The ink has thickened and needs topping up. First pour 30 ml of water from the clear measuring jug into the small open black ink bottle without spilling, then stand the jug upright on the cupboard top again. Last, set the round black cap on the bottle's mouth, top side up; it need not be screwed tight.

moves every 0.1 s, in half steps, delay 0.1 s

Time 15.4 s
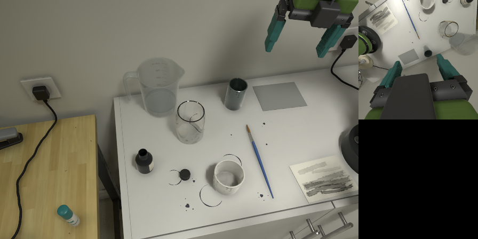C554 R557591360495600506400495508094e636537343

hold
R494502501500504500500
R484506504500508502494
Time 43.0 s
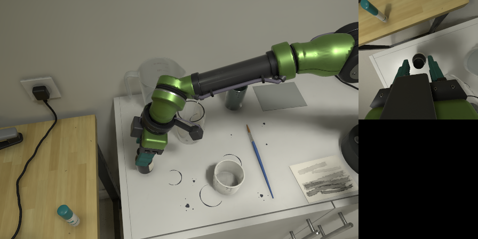C554 R478650333468595498494500600050e571574338

R506468501500500500503
R511446502
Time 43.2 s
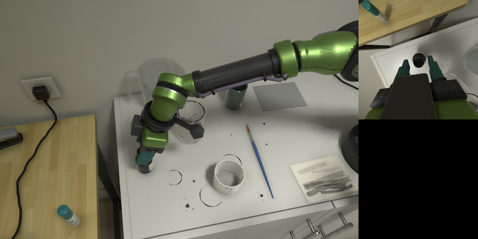C554 R478647333468595498494500600050e571573338

R519428502500500500513
R529416501
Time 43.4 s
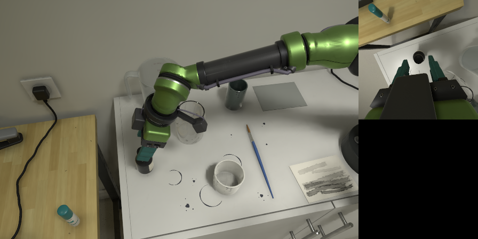C554 R479641333467595498494500600060e573570338

R535418502500500500509
R535428502
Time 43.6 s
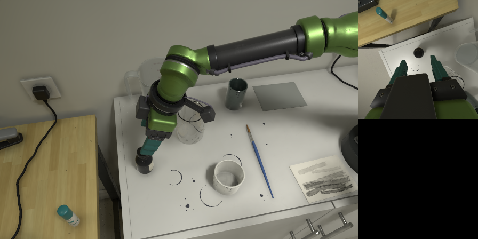C554 R483631333467594498494500600070e577565338

R531444501500500498503
R520462499
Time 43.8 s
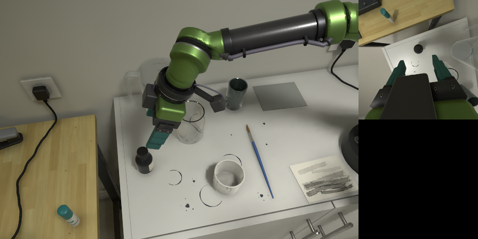C554 R487624334467594498494500600075e582560338

R510480500
hold
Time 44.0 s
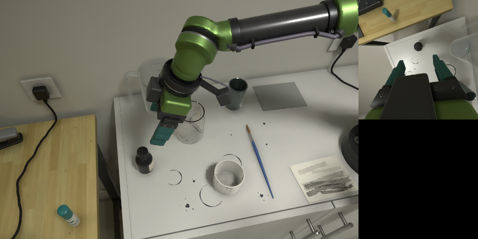C554 R489621334468595498494500600075e584558338

hold
hold
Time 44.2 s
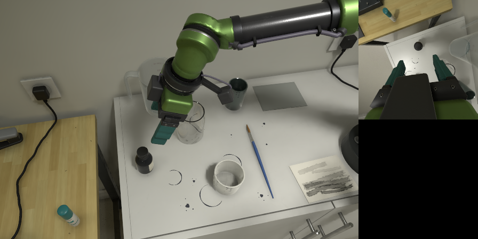C554 R489620334468595498494500600075e585558338

R500500500
hold
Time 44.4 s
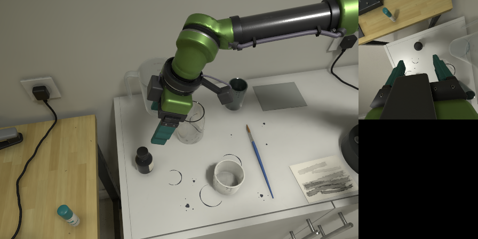C554 R489620334468595498494500600075e585558338

hold
hold
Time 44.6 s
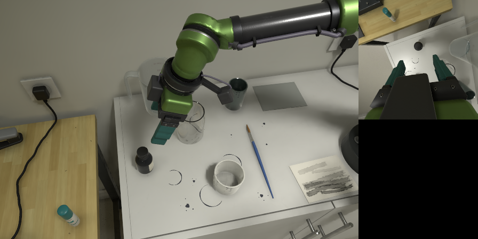C554 R489620334468595498494500600075e585558338

hold
hold
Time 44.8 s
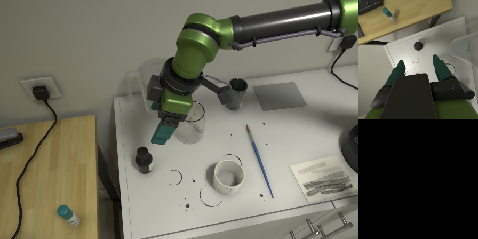C554 R489620334468595498494500600075e585558338

hold
hold
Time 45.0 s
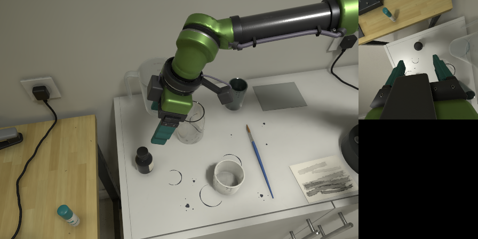C554 R489620334468595498494500600075e585558338

hold
hold
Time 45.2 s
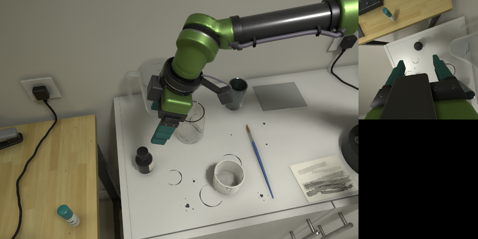C554 R489620334468595498494500600075e585558338

hold
hold
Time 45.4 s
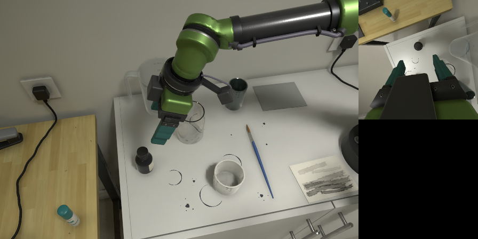C554 R489620334468595498494500600075e585558338

done
